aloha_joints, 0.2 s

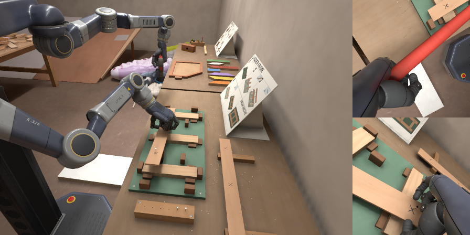R joints -23 55 -57 66 8 -89 71, 493 168 62, 0 0 -100, 100 -1 0, 25, tips 16 19 107, 17 74 108, 6 45 64, -10 42 56, -22 41 51. L joints 69 97 -102 37 109 -105 -26, 358 569 195, -74 -24 -62, -66 8 75, 0, tips 35 -65 102, 20 -42 64, 5 -40 64, -10 -37 60, -22 -34 57. Torso joints 544. Base. Camera 597 -510 573, -7 83 -55, 99 10 3
[1.201, 1.687, -1.777, 0.650, 1.903, -1.839, -0.450, 0.00, 0.035, -0.065, 0.102, 0.020, -0.042, 0.064, 0.005, -0.040, 0.064, -0.010, -0.037, 0.060, -0.022, -0.034, 0.057, -0.394, 0.957, -0.991, 1.155, 0.147, -1.548, 1.247, 0.26, 0.016, 0.019, 0.107, 0.017, 0.074, 0.108, 0.006, 0.045, 0.064, -0.010, 0.042, 0.056, -0.022, 0.041, 0.051, 0.544, 0.000, 0.000, 0.000]

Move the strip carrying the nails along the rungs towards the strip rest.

[1.204, 1.685, -1.770, 0.642, 1.912, -1.844, -0.460, 0.00, 0.034, -0.066, 0.101, 0.021, -0.044, 0.062, 0.005, -0.041, 0.063, -0.012, -0.044, 0.052, -0.023, -0.041, 0.048, -0.400, 0.999, -0.963, 1.050, 0.167, -1.475, 1.200, 0.10, 0.016, 0.028, 0.105, 0.018, 0.065, 0.105, 0.006, 0.045, 0.064, -0.010, 0.043, 0.056, -0.022, 0.041, 0.051, 0.544, 0.000, 0.000, 0.000]
